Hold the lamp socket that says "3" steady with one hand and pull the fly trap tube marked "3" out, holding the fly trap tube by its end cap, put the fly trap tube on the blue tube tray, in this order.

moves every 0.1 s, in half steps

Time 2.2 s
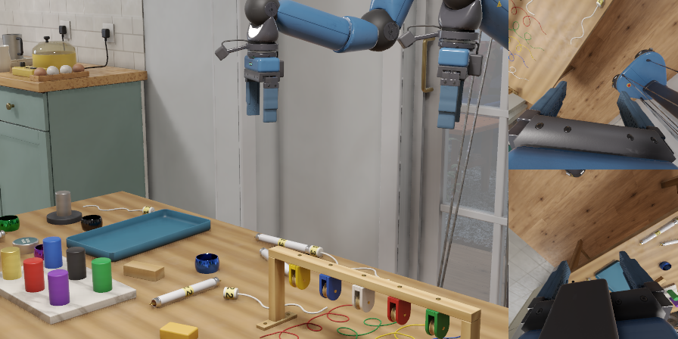C513 R503574705498600498534499406094e572530746 L585563616493600497531506595094e649531664

hold
B501500500
B504499500
R500500500 L500500500 B508497500
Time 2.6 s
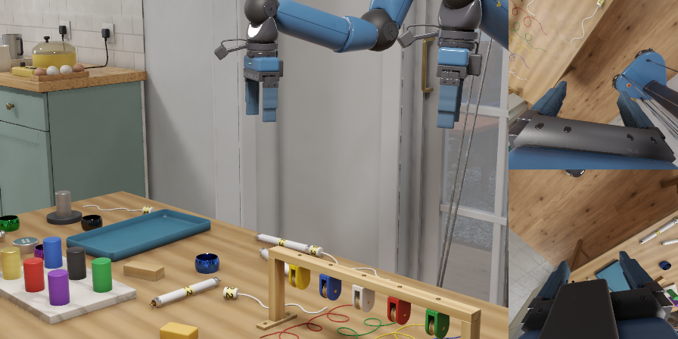C513 R502574704498600498534499406094e571530746 L584562616493600496531506595094e648531664

B513495500
B517494500
B521493500
B523492500
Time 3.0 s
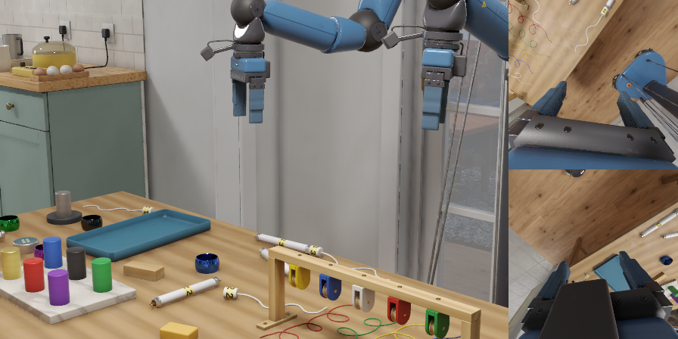C513 R494574701498600498534499406094e564530743 L576562613493600497531506595094e641531661

B526491500
B529490500
B531489500
B532489500
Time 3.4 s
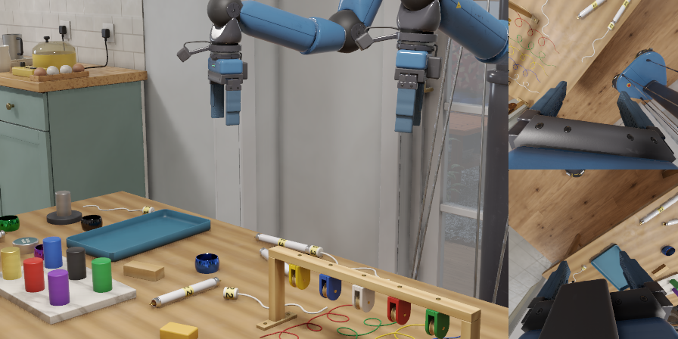C513 R482574696498600498534499406094e552530737 L564562607493600497531506595094e629531655

B533489500
B534489500
B533488500
B533488500
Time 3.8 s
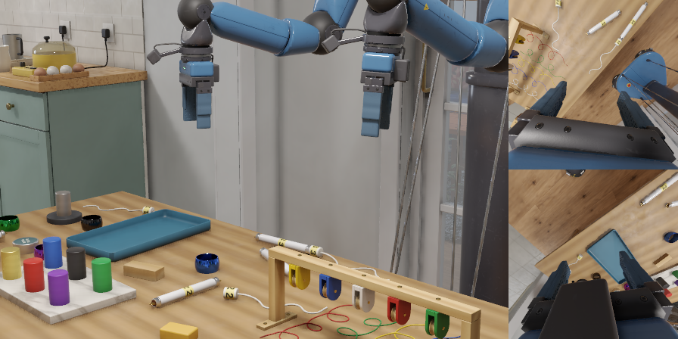C513 R469574690498600499534499406094e538530731 L551563602493600497531505595094e615531649

B532489500
B530490500
B527491500
B525491500
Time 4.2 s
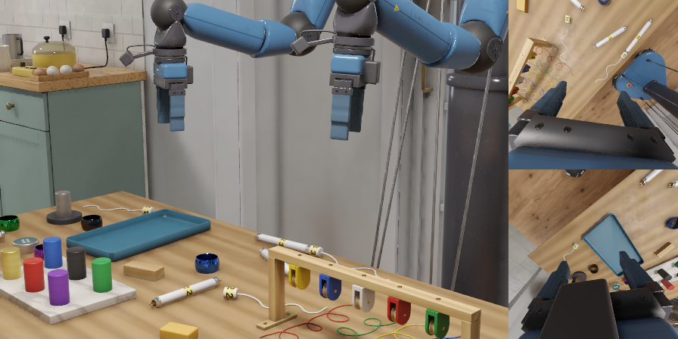C513 R454575684498600498534499406094e525530726 L536563595493600497531505595094e602531644

B523492500
B519494501
B515495500
B511496500
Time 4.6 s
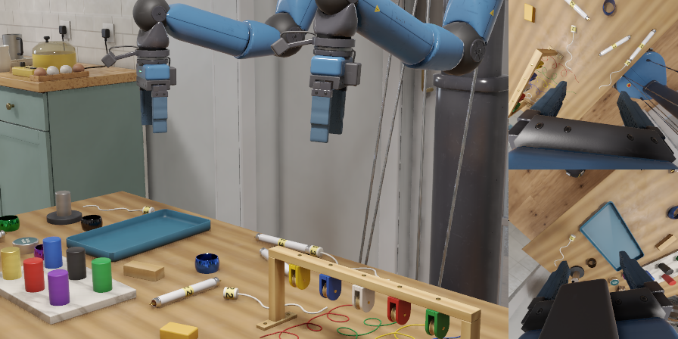C513 R447575680498600499534499406094e516530722 L528563592493600497531505595094e594531640

B507497500
B503499500
hold
hold
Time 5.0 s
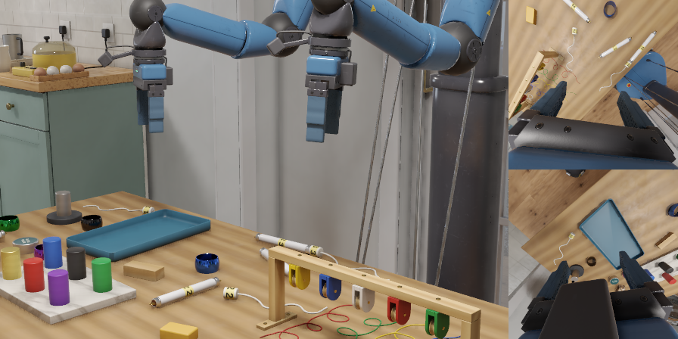C513 R446574680498600498534499406094e514530721 L528563592493600497531505595094e592531639

hold
hold
hold
R505502497496502498460 L499504506502502503460
